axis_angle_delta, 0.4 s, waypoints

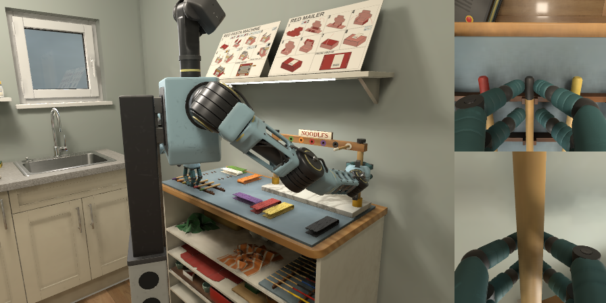R 703 48 1060, 69 72 0, -72 69 0, 5, tips 19 -10 131, 19 11 131, -19 10 131, -19 -10 131. L 121 546 912, 0 0 -100, -44 90 0, 8, tips 19 10 131, 19 -14 131, -19 -13 131, -19 14 131. Base. Camera -85 -911 1368, 25 95 -20, 96 -26 -2

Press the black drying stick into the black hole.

right position: 0.1 0.0 0.0; rotation: -0.41 -0.89 -0.19 0.1; gripper: 0.5; thumb: 0.0 0.1 0.0; index: 0.0 0.0 0.0; middle: 0.0 0.0 0.0; ring: 0.0 0.0 0.0
left gripper: 0.7; thumb: 0.0 -0.2 -0.1; index: 0.0 0.2 -0.1; middle: 0.0 0.3 -0.1; ring: 0.0 -0.5 0.0
base: 0.1 0.0 0.0
